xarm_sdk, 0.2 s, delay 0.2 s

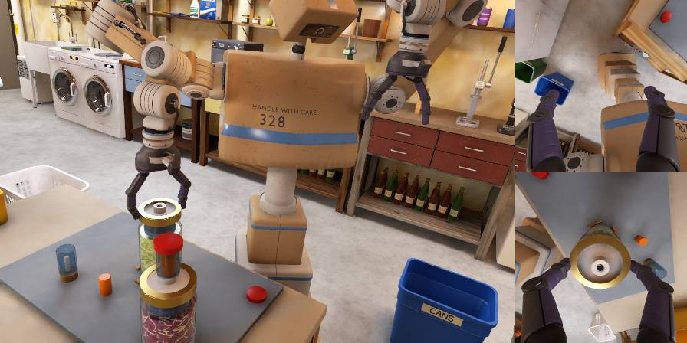R 389 -328 1028, 0 0 -100, 50 -87 0, 84, tips 0 -52 146, 0 48 147. L 282 201 1240, 0 0 -100, 0 -100 0, 126, tips 0 75 146, 0 -74 147. Base. Camera 1100 -199 1429, -92 10 -39, 7 99 9
right.set_servo_cartesian([388.7, -328.5, 1027.5, 179.9, 0.1, 30.1])
right.set_gripper_position(565)
right.move_thumb(0.0, -52.1, 146.1)
right.move_index(0.0, 48.3, 146.7)
left.set_servo_cartesian([282.3, 200.8, 1240.4, -180.0, 0.1, 0.0])
left.set_gripper_position(850)
left.move_thumb(0.0, 74.6, 146.0)
left.move_index(0.0, -74.0, 146.6)
base.move(0.0, 0.0, 0.0)

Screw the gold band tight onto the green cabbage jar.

right.set_servo_cartesian([388.3, -328.1, 1026.5, 179.9, 0.2, 24.3])
right.set_gripper_position(465)
right.move_thumb(0.0, -36.0, 145.6)
right.move_index(0.0, 24.8, 144.2)
left.set_servo_cartesian([282.3, 201.0, 1240.2, -180.0, 0.2, 0.0])
